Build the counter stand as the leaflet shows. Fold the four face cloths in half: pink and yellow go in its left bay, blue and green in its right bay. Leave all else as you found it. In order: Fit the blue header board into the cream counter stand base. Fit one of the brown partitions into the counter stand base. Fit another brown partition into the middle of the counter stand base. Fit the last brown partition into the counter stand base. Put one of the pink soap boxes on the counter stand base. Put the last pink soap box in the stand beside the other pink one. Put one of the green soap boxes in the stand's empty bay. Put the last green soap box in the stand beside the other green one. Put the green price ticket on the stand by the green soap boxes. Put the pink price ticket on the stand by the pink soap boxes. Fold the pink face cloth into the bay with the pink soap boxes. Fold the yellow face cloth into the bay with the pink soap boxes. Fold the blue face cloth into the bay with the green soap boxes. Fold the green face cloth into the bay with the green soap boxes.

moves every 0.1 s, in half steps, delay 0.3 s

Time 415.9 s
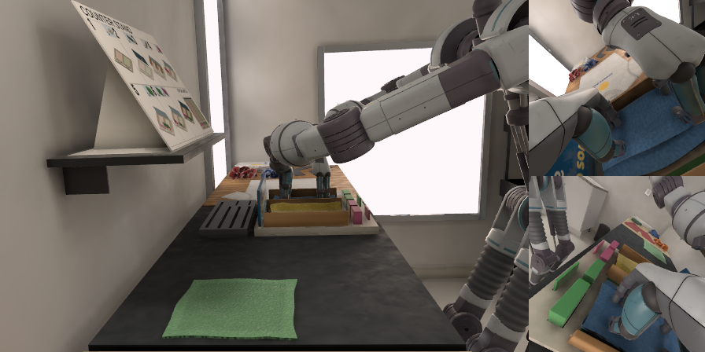C511 R553593644500600499493499400030t521533653i530583655m506583654e644496714 L518593647500600501493501400030t521467653i530417654m506417654e549522516

R500500498 L499502496m499500500
R499500494 L501502494
R498500492 L500502490
R498500490 L497502488
R498500490t500501499 L497502488
R499502488 L497502488
R500502490 L499502488i500500501
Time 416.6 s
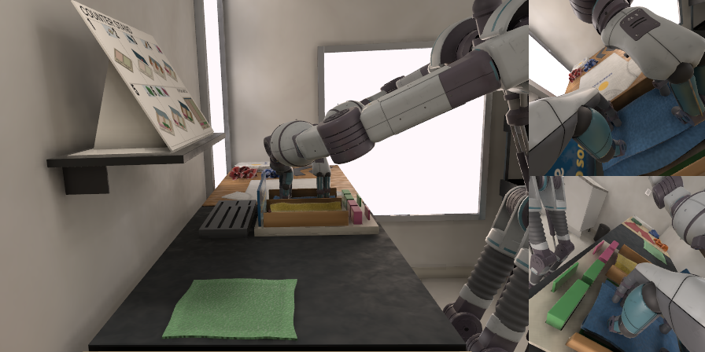C511 R553593643500600499493499400030t521533654i530583655m506583654e644497714 L518593646499600501492501400029t522467653i530417654m505417654e549522515

R500502490 L499502488t500501500
R498500490 L500502490
R498500492 L498502492m501500500
R499500494t500499500m499500500 Li500501499
Ri500501500 L497502497t499501500
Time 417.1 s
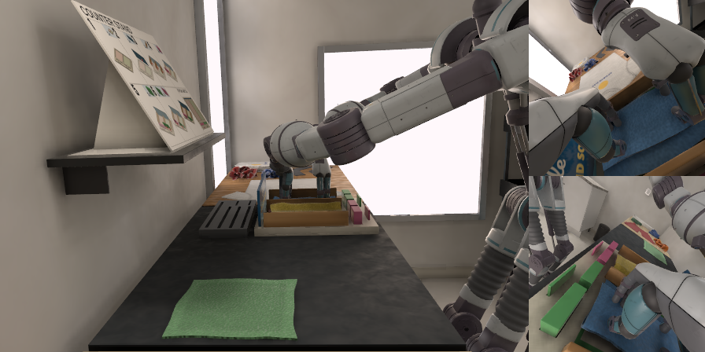C511 R553593640500600499493499400029t521533653i530583655m506583654e643498714 L518593643499600501492501400030t522467653i530416655m505417654e549523512

hold
hold
Rm501500500
Lm499500500
hold
hold
L500502500
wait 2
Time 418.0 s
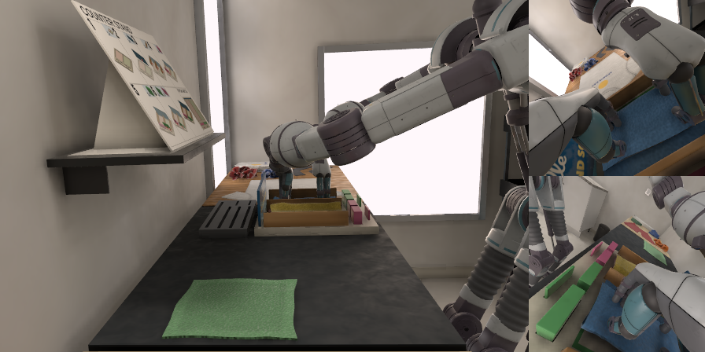C511 R553593639500600499493499400030t521533653i530583655m506583654e643498714 L517593643500600501492501400030t521467653i530417655m505417654e548523511

R500500502 L500502502
R501500506 L501502506
R500502508 L500502508
R500502508 L500502508i500499500
R500502508 L500502508t500499500m501499501
R500500508i500499500 L502502508
L501502506
hold
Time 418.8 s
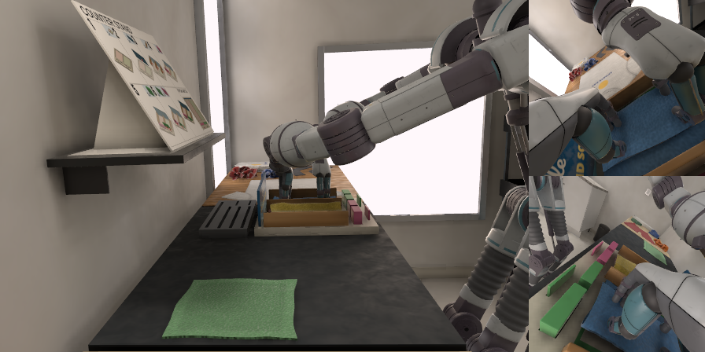C511 R553593641500600498493498400030t521533653i530584655m506583654e643497714 L517593644500600501493501400030t521468653i530417654m506417654e549523513

hold
R500498500 L500498502
R500494502 L500494502m499499500
R500488502 L500488502t501499500i500499501
R500484500 L500484502m499499500
R500478498 L500478500
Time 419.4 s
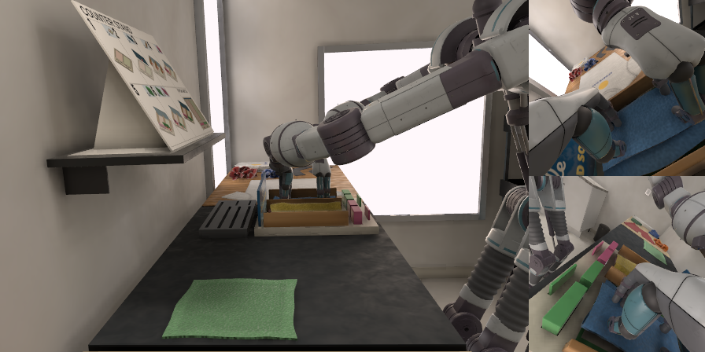C511 R553593641500600499493499400030t521533653i530583655m506583654e644497714 L517592645500600501493501400030t521467653i530417654m506417655e549522513

R500474498 L500474498e490482494
R500468498 L500468498i500501499m501501500
R500462498 L500462498
R502458498 L502458498
R501456496 L499456496t499500500
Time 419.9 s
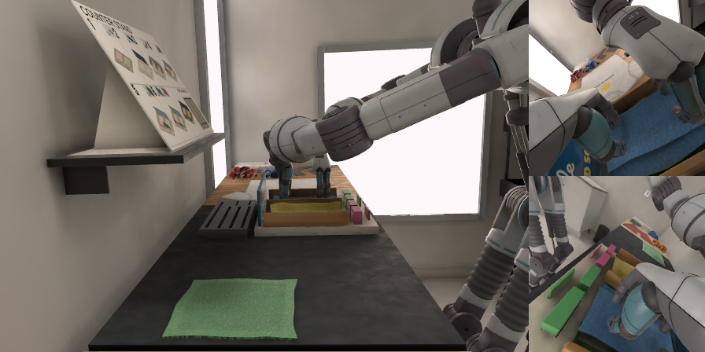C511 R553587641500600499493499400030t521533653i530583655m506583654e645495715 L517587645499600501492501400030t522467653i530417655m505416655e547519512

R501460496 L501460496
R499466496 L499466496
R500476498 L500474498
R500484498 L500484500
L500494500
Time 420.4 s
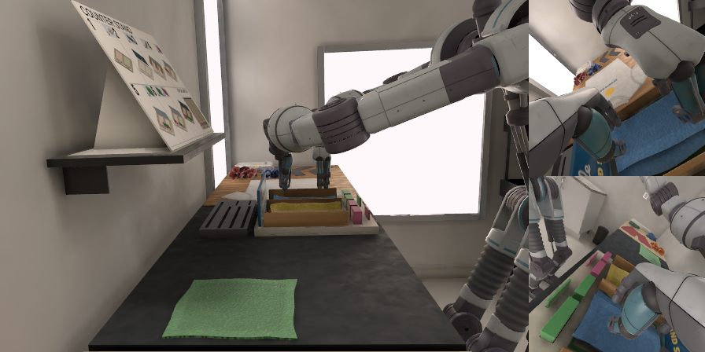C511 R553576640500600499493499400030t521533653i530583655m506583654e647491716 L517577644499600501492501400029t521467653i530417654m506417655e545515510

hold
L500500500
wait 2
R499496486t500496500i500504500m500504500 L498496482t500504500i500496500m500496500e493492479
R499490467t500493500i500508500m500507500e487500499 L497490458t500507500i500493500m500493500
R500484445t500490500i500510500m500510500 L491482428t500510500i500490500m500490500
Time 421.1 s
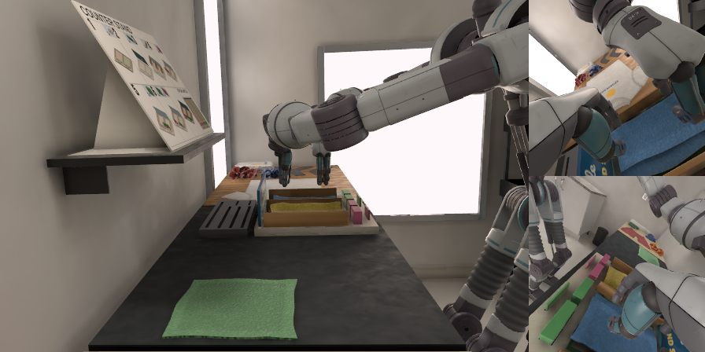C511 R553574640500600499493499400030t521533653i530583655m506583654e647491716 L517574644500600501492501400029t521467653i530417654m506417655e544514510

R501478428t500490500i500511500m500511500 L489478410t500508500
R501480420t500491500i500509500m500509500 L489476400
R501480420 L491480400e498490404
R499484420 L491482402e502488405
R499488418 L491486400e507490407
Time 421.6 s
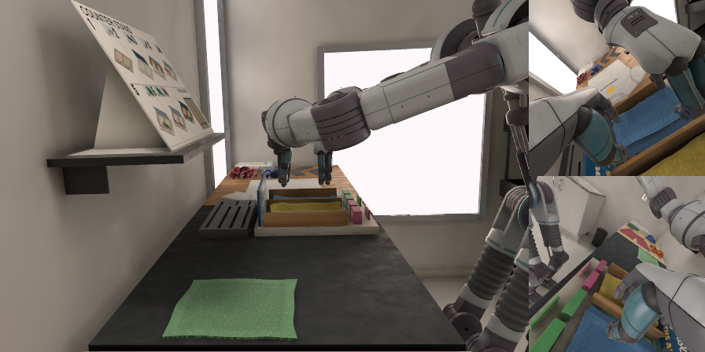C511 R553570626500600499493499400057t521520653i530597655m506597655e642493715 L516570626499600501492501400050t521477653i530406654m506406655e543512492

R496494417 L491492400e513496407
R496496417 L490498396e515496409
R496498415 L490500396e520496410
R496500415 L492502397e524498411
R496502415 L493502399e527498415
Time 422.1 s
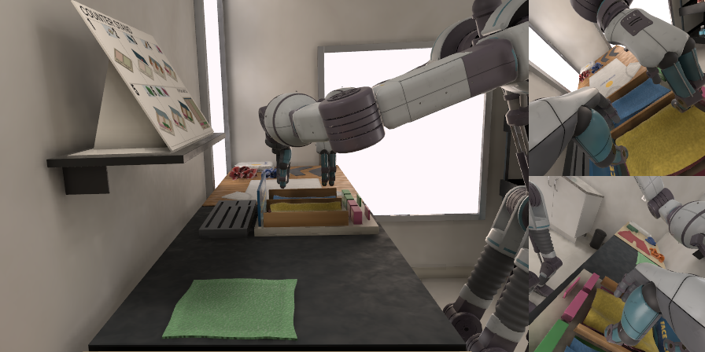C511 R553568606500600499493499400061t521517653i530599655m506599655e630500710 L514567601499600502492502400051t521478653i530406654m506406655e545510468

R496502415 L493502399e529496416
R496504415 L492504397e532494420
R494502415 L492504397e534494421
R494502415 L492504397e537494423
R496502413 L492502397e539494426
